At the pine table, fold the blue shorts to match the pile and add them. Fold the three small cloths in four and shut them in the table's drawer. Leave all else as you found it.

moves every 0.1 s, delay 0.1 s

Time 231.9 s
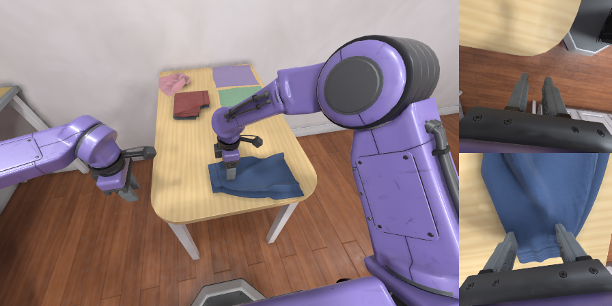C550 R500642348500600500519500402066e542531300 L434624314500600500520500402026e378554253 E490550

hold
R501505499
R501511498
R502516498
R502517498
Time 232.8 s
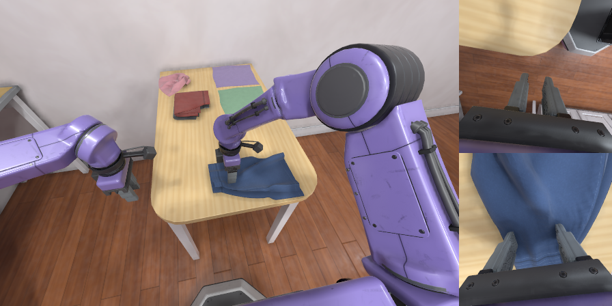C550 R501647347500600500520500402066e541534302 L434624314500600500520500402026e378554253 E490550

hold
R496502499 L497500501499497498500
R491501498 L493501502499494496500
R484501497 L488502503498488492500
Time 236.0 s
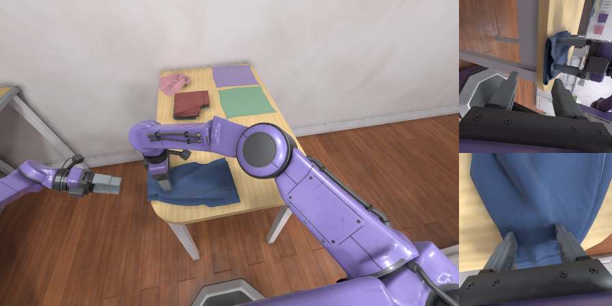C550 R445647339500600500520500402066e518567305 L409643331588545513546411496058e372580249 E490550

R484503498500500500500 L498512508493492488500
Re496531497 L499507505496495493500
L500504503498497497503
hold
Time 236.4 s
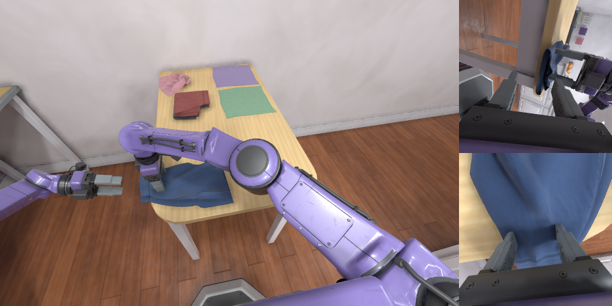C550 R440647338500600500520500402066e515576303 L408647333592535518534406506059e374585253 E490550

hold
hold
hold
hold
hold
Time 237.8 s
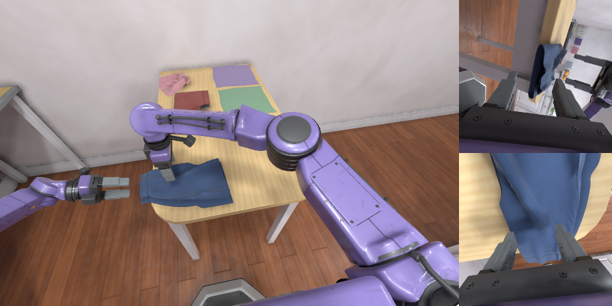C550 R454632340500600501520501402066e533568313 L416647332590534526532406510061e372584246 E490550

R570481505e570484511 L512500500
R571485505 L512500501
R571489506 L512500502
R568492506 L512500502
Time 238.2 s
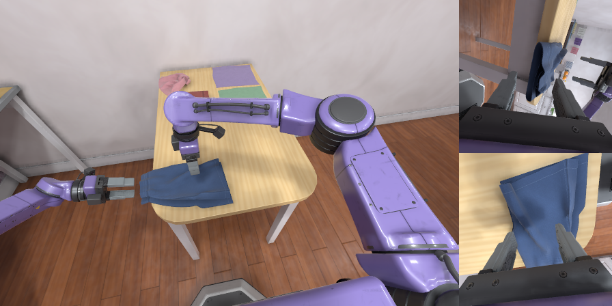C550 R475625342499600501520501402066e556562318 L419647332590534526532406510061e372584247 E490550

R566494506e560497493 L512500502
R565495506e558501490 L512500502
R564496506e554503488 L512500502
R565496507499500499500e553503484 L512500502e501504499
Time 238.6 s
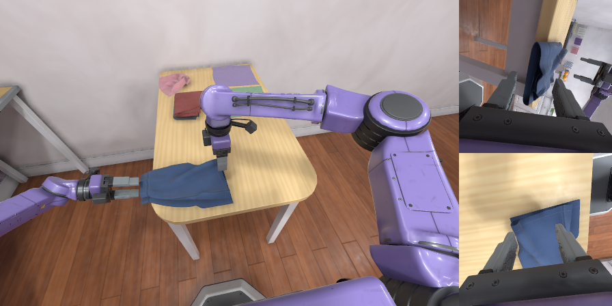C550 R496623345499600501520501402066e575560317 L423647333590534526532406510061e372584247 E490550

R565497507e551504481 L511500502e501505498
R565497507e549504479 L511500502
R565498507e548506476 L511500503
R565498507e546508474 L512500503
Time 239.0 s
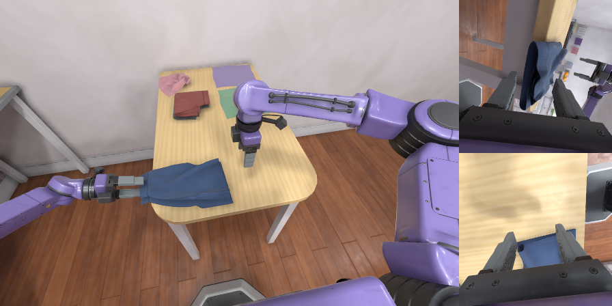C550 R516622347500600500520500402066e592561311 L427647333590534526533406510061e372585247 E490550

R564499507 L511500503
R556499506 L509500502e501506501
R545500505 L507500502
R528500503
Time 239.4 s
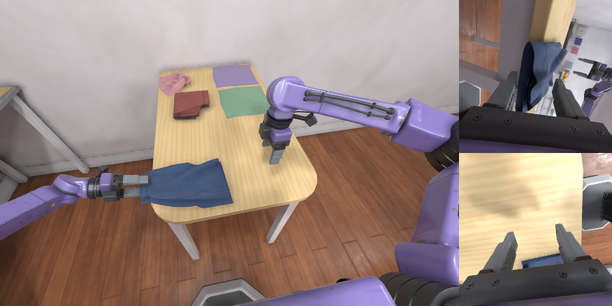C550 R536621349500600500520500402066e606563303 L430647334590534526533406510061e372586248 E490550

hold
L501500500
R501500500
hold
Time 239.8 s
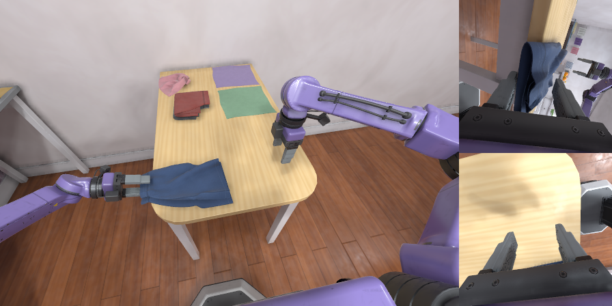C550 R543621350500600500520500402066e610564300 L431647335590534526533406510061e373587248 E490550

hold
L500500500500500500479
hold
hold
hold
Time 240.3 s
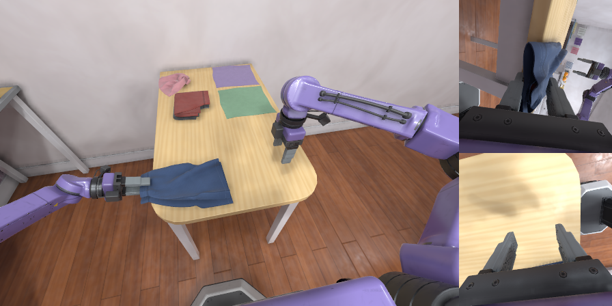C550 R543621350501600500520500402066e610564300 L431647335590534526532406510040e373587248 E490550

L500500500500500500480
hold
hold
hold
L500500500500500500490
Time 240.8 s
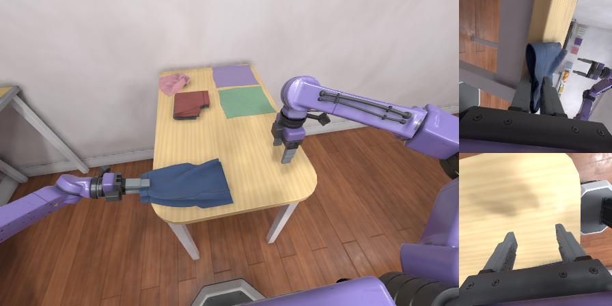C550 R543621350501600500520500402066e610564300 L431647335590534526532406510020e373587248 E490550

L500500500500500500490
L500500500500500500495
L500500500500500500495
hold
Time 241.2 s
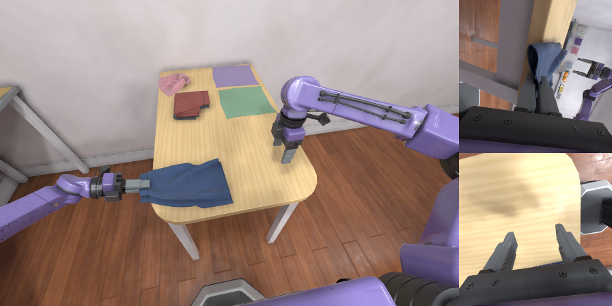C550 R543621350501600500520500402066e610564300 L431647335590534526532406510007e373587248 E490550

hold
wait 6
L501492500499500503500
L503484500498500507500
L507472502497500512500
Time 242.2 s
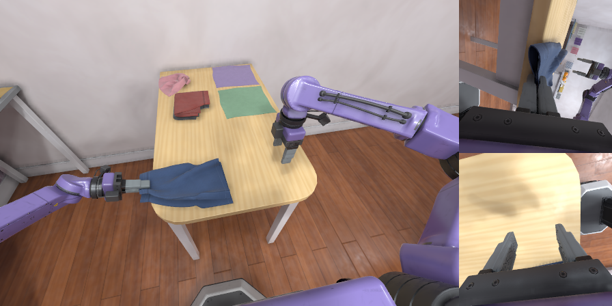C550 R543621350501600500520500402066e610564300 L431647335590534526533406510007e372587248 E490550

L511463503497500516500
L517458505496500518500
L522457506495500519500
L526459508495499519500
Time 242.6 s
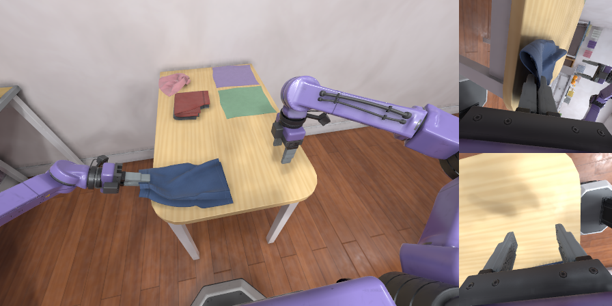C550 R543621350501600500520500402066e610564300 L434637335584548524546412513007e371580246 E490550

L530462509495500519500
L533468509495500519500
L535473510494500519500
L536478510494500519500
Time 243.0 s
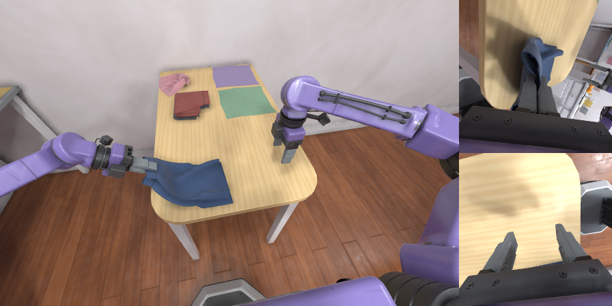C550 R543621350501600500520500402066e610564300 L443625338572566521563425518007e373570251 E490550

L537481511494500520500
L539485511495500521500
L539488511495499520500
L535492509496499518500
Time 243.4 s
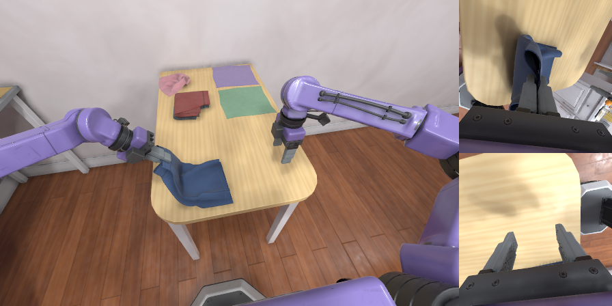C550 R543621350501600500520500402066e610564300 L455619341556581516578441523007e381559262 E490550

L528495508496499514500
L518497505
L509498503499500504500
hold
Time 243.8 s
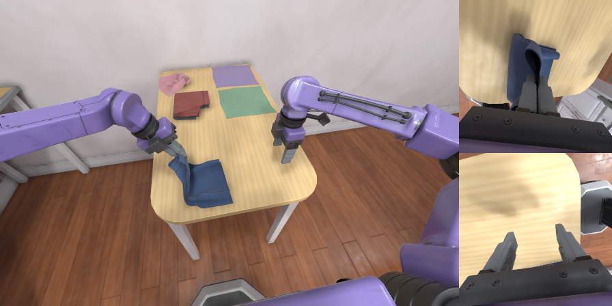C550 R543621350501600500520500402066e610564300 L465616344542590512586457526007e392550272 E490550

hold
hold
L501500499
hold
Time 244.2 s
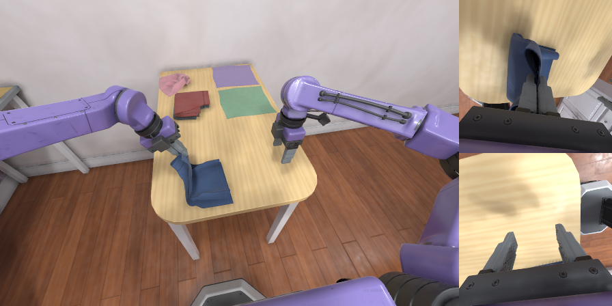C550 R543621350501600500520500402066e610564300 L466616345541591512587458526007e393550273 E490550

Le497508501
Le492521503
Le488534504
Le487541504
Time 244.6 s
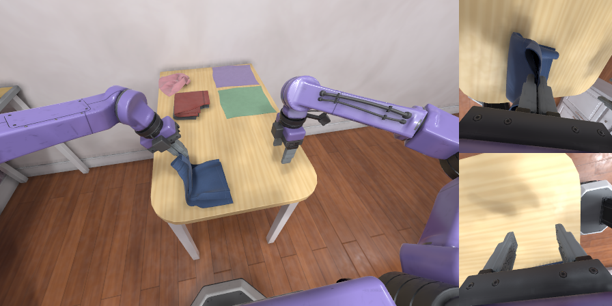C550 R543621350500600500520500402066e610564300 L466616344541591512587458525007e392552273 E490550

Le490544505
Le492545504
Le495544504
R500500500 Le498544504
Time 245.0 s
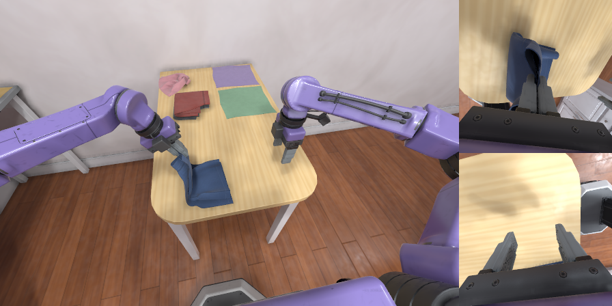C550 R543621350500600500520500402066e610564300 L466616344541591512587458525007e389565274 E490550

Le502542505
Le505542505
R502500500e500501500 L502500501500500501500e508538506
R506500501e503503497 L507501502499500504500e514531510
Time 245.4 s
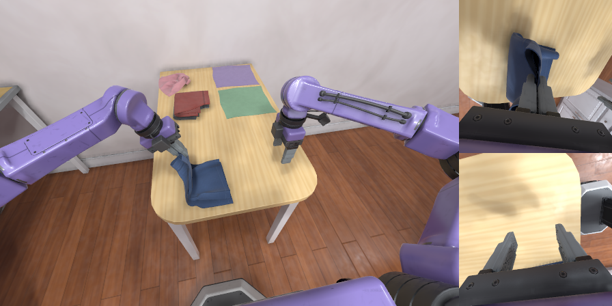C550 R543621350501600500520500402066e610564300 L466616344541591512587458526007e388576275 E490550

R511500501 L513504504498500508500
R518500502 L521506506496500512500
R524500502 L527508507496500516500
R529499502 L531510508495500518500
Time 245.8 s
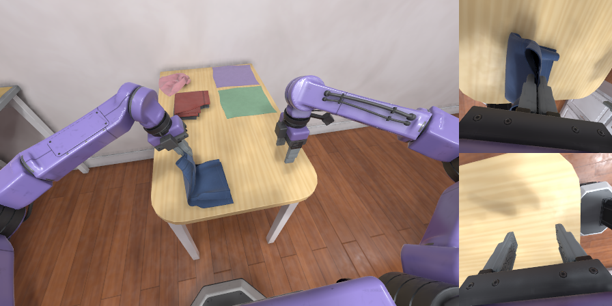C550 R547621351501600500520500402066e612565299 L470618346533594509590466526007e394583280 E490550

R530499503 L531512508495500519500
R531499503 L530513509495500519500
R532500503 L529515508495500519500
R534500502500500500500 L529517508495500519500
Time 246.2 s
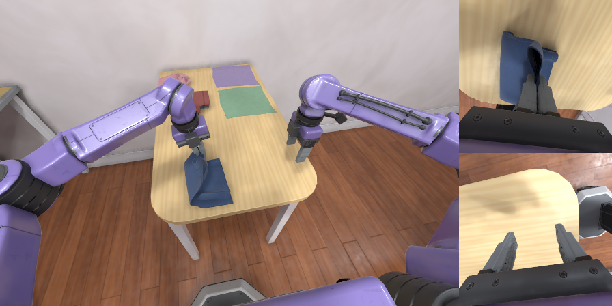C550 R556621352500600500520500402066e616566294 L480622349513599503595486528007e408577290 E490550

R536500501 L529519508495500519500
R537500501 L528522508496500519500
R536500501 L527524508496500519500
R532500501 L524526507496500519500
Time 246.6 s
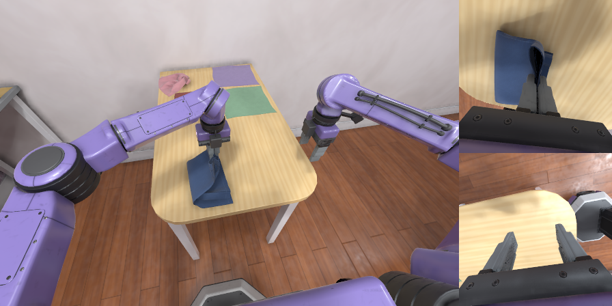C550 R567621353500600500520500402066e621568289 L489628351493600497596508528007e428572296 E490550

R527500501 L521526506495500519500
R522500501 L518525506496500518500e576518492
R517500501e504503493 L514522504497500516500e571529486
R513500500e504505495 L509516501498500511500e549526488
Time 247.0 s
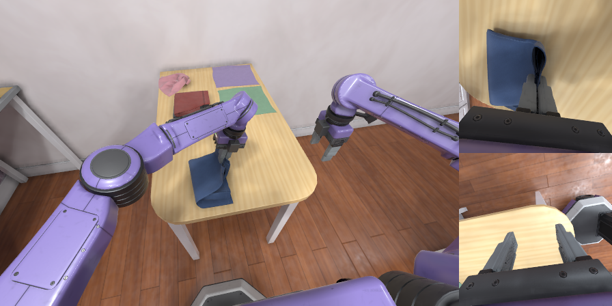C550 R576621353500600500520500402066e624569284 L495636353472596492592529527007e451574296 E490550

R508499500
R504499500500500500500
R501499500
R500500500
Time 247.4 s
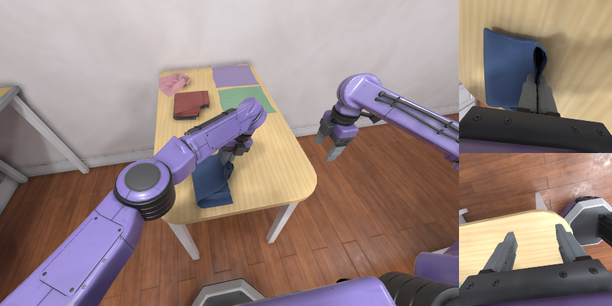C550 R579621353500600500520500402066e625571283 L497639354466593490590536526007e464581293 E490550

hold
hold
L500502500500500498509
L502503501501500495519
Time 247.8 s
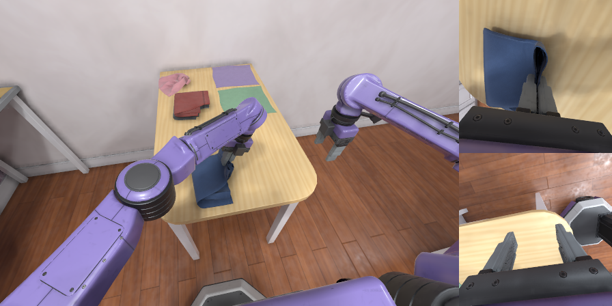C550 R579621353500600500520500402066e625571283 L497639354466593490590536526008e464581293 E490550

L506504502502500491500
L511503503503500488500
L517501505503500486500
L522499507504499486500
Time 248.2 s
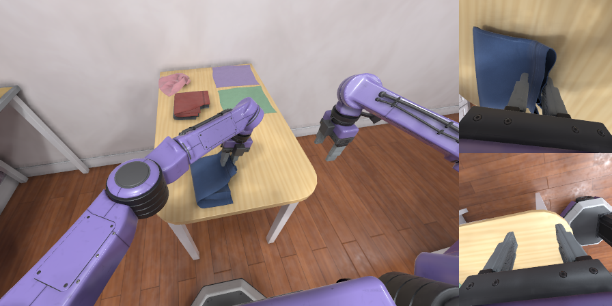C550 R579621353500600500520500402066e625571283 L499641354474596493593527527026e459582295 E490550

L526497508504499486500
L527495508504500486500
L523492506504500487500
L517488505504500488500
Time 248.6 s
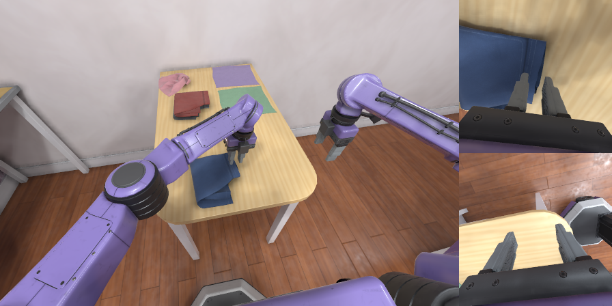C550 R579621353500600500520500402066e625571283 L507640357489599496595511528026e458583295 E490550

L510483503503500489500
L506479502503500490500
L503479501502500492500
L502482500502500494500
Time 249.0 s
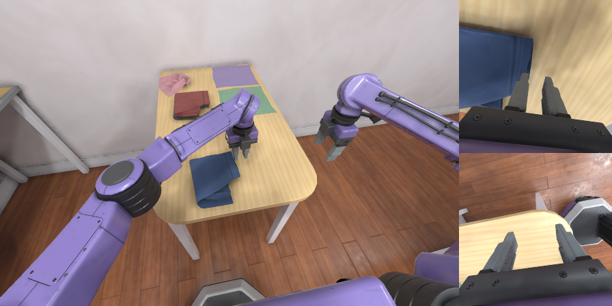C550 R579621353500600500520500402066e625571283 L511635358501600500596499528026e454583296 E490550

L501488500
hold
hold
hold
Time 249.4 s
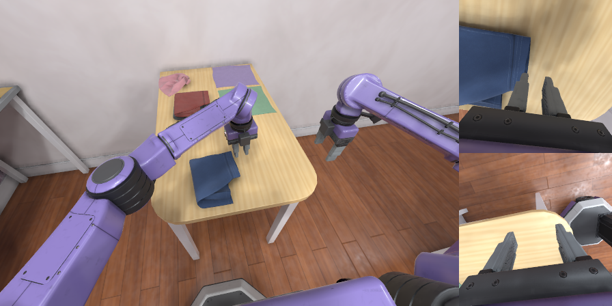C550 R579621353500600500520500402066e625571283 L511631358505600502596495528026e450582296 E490550

hold
L492501495499500501500
L482503490499500501503
L469506483499500502500
L461509479499500502500
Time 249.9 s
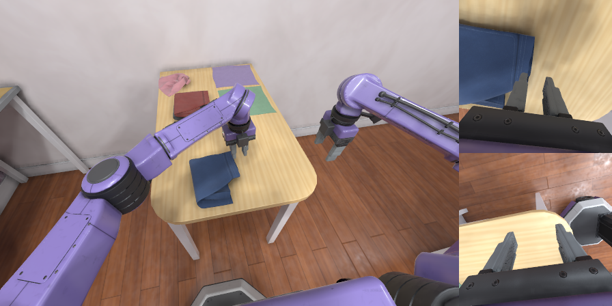C550 R579621353500600500520500402066e624571283 L508631356504600501596496528029e448582297 E490550

L458511477499500503500
L460514477498500503500
L464517478498500503500
L469520480
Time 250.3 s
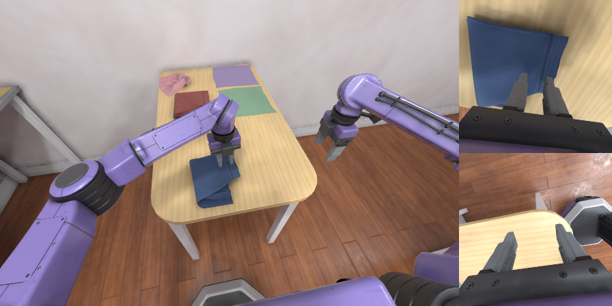C550 R579621353500600500520500402066e625571283 L496635349502600500596498528029e432586296 E490550

L476522484
L483522488
L490521493e490517494
L494519496e495514496
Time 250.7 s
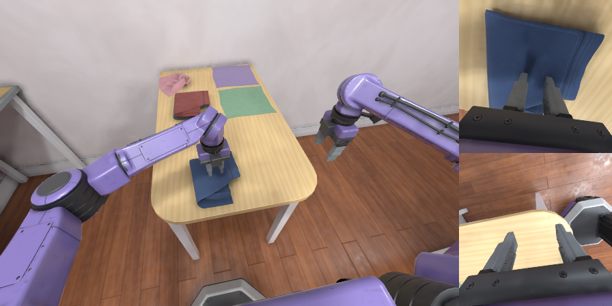C550 R579621353500600500520500402066e625571283 L488641344500600499596500528029e422590294 E490550

L498515498
L499511499
hold
hold
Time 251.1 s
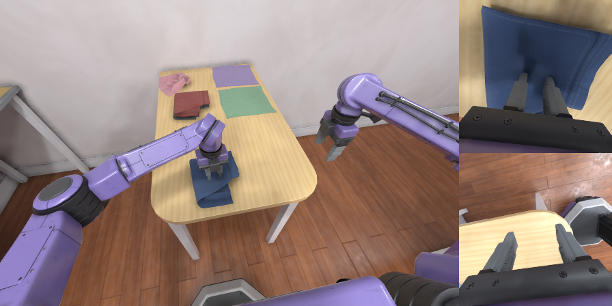C550 R579621353500600500520500402066e625571283 L487646344500600499596500528029e421593293 E490550

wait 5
L493502499
L485501499
L474501499
L465501499500501500500
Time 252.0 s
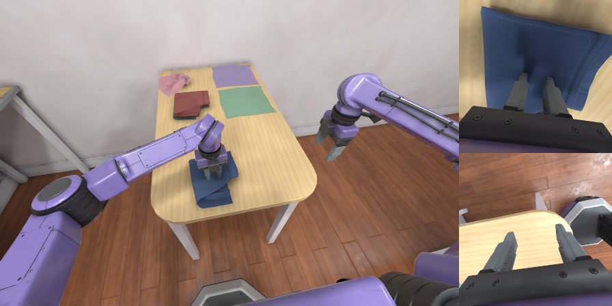C550 R579621353500600500520500402066e624571283 L486646344500600500596500528029e419593292 E490550

L459502499
L456502499500502500500
L456502498
L456501498499502501500
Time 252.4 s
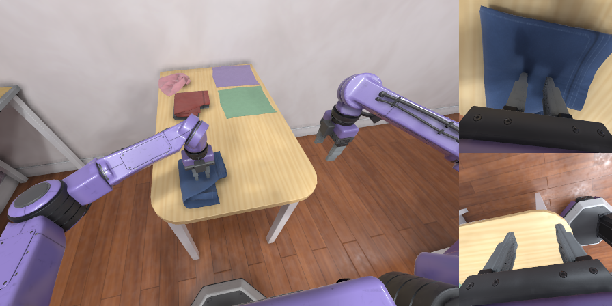C550 R579621353500600500520500402066e625571283 L475646343501600500596499527029e411593289 E490550

L456501499499502501500
L456502499499503501500
L456502499
L456502499500502500500
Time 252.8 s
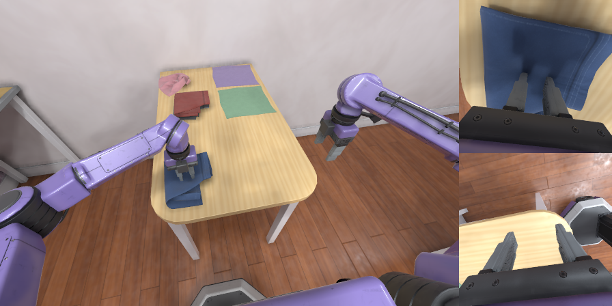C550 R579621353500600500520500402066e625571283 L461646343500600500597500525029e401592284 E490550

L455501499500502500500e475501480
L456501499500502500500e477500481
L462502499
L469502499
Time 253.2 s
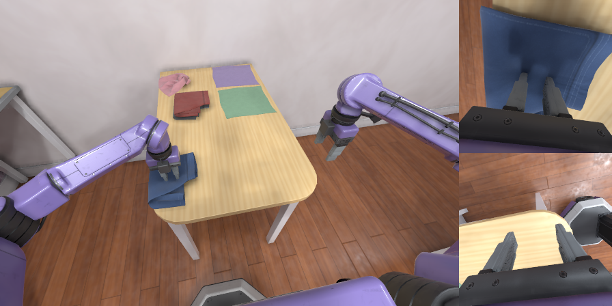C550 R579621353500600500520500402066e625571283 L448646342501600500597500523029e394591278 E490550

L480501499500501501500
hold
hold
hold
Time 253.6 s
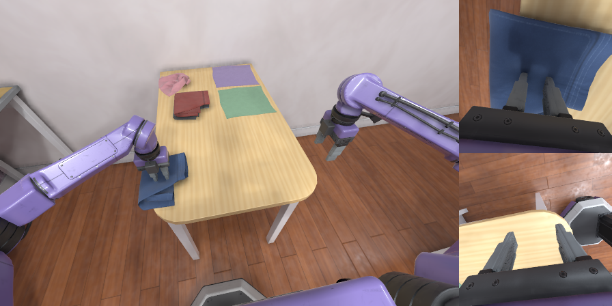C550 R579621353500600500520500402066e625571283 L440646342500600500598500522029e390590275 E490550

hold
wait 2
L500495500500500498503
L500487500500501496505
L499477500501501494500
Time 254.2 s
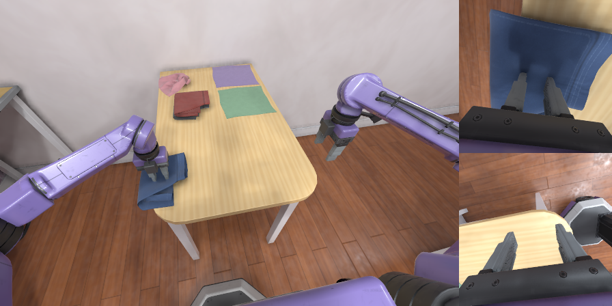C550 R579621353500600500520500402066e625571283 L440645342501600500598500521033e390590275 E490550

L498472500502502491505
L495475498503501487500
L491482497503501482505
L483488495504500478500
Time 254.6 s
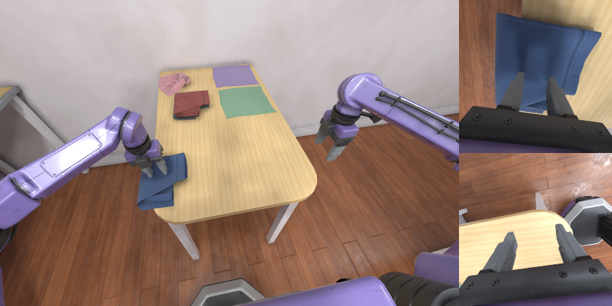C550 R579621353500600500520500402066e624571283 L439637342511599502597489520044e387589272 E490550

L475491494504500476504
L468492492505500476500
L464492491505500476505
L463493491505499477500
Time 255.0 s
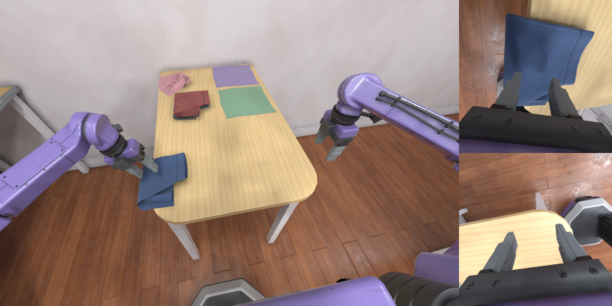C550 R579621353500600500520500402066e625571283 L432634340536593507591464518053e380591261 E490550

L464494492505499476504
L468496493504500476500
L473497494504500476504
L477501495504500476500
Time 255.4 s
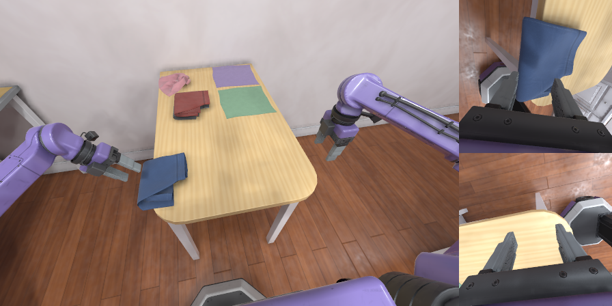C550 R579621353500600500520500402066e625571283 L421632337559580511579440516061e374593249 E490550

L480506495505500476504
L482513496505500476500
L484519496505500476504
L485524497505499476500e503512498
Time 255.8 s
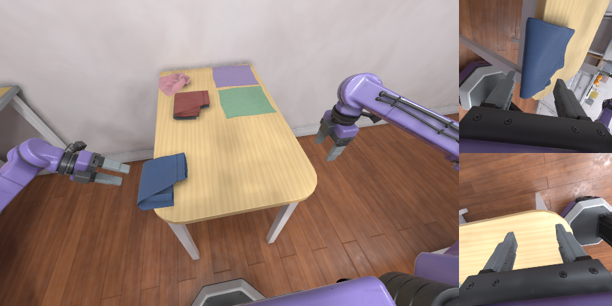C550 R579621353500600500520500402066e625571283 L415634335577562515560421512069e373595244 E490550

L486528497504499477500
L489526498504499480500
L492522498503500485500
L496514499502500490500
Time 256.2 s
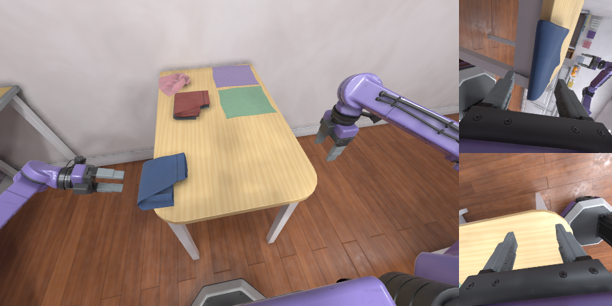C550 R579621353500600500520500402066e625571283 L410643334590540518539408509069e374600244 E490550

hold
hold
hold
hold
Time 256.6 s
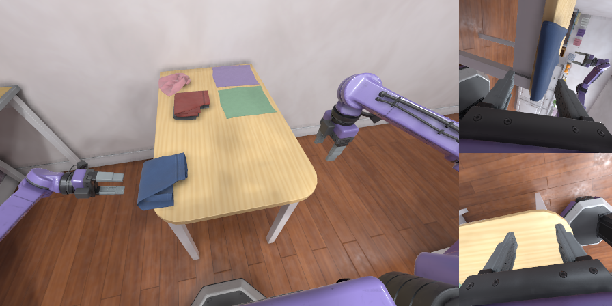C550 R579621353500600500520500402066e625571283 L410645334592534518533406507069e376603245 E490550

L505500500
L511500501
L520501502501500501500
L527501503
L532501504
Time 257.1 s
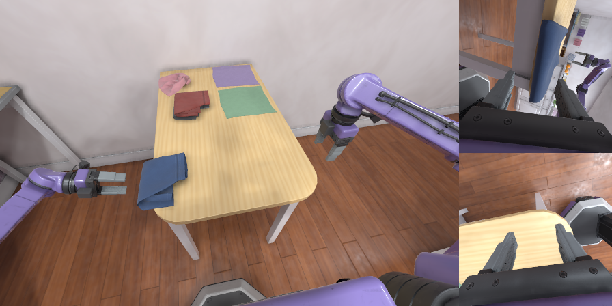C550 R579621353500600500520500402066e625571283 L412645335592534518534406507069e376603245 E490550

L534501504501500500500
L534502505
L533502505
L529502505
